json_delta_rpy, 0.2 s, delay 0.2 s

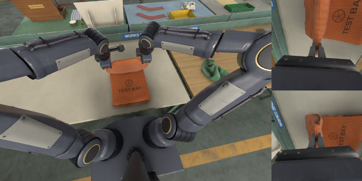R 471 -130 251, 42 0 -91, -91 -1 -42, 7. L 470 73 249, 42 0 -91, -91 -1 -42, 8. Base. Camera 36 -12 671, 47 -8 -88, -18 -98 0

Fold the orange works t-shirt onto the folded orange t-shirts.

{"right": {"position": {"x": -17.2, "y": -1.0, "z": -16.8}, "grip": 0.05}, "left": {"position": {"x": -17.9, "y": -0.2, "z": -16.7}, "grip": 0.04}}
